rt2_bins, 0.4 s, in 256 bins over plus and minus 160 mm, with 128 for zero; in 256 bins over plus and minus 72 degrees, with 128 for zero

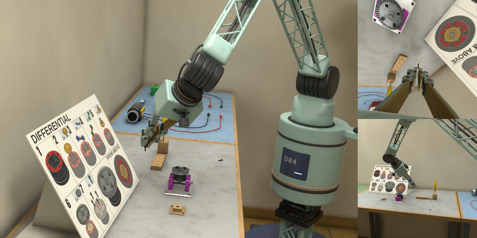R 845 -185 115, -8 -64 -76, 86 -44 28, 5. Base. Camera 1839 758 584, -74 -61 -28, -65 76 7

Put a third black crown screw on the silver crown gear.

0 134 185 140 96 149 167 255 128 128 128
